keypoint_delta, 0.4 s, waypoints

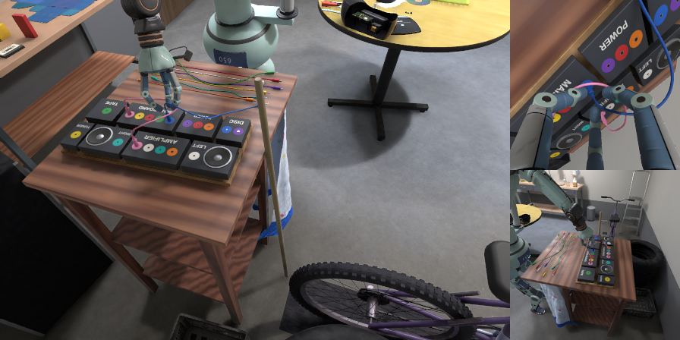R -267 518 666, 8 90 -42, 6 -43 -90, 27, tips 0 -21 147, 18 10 146, -19 11 146. Base. Camera 1478, -4 77 63, 100 5 0

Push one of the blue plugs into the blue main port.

R568441509511505538478526545t500501500i499500500m500500501 B500500499
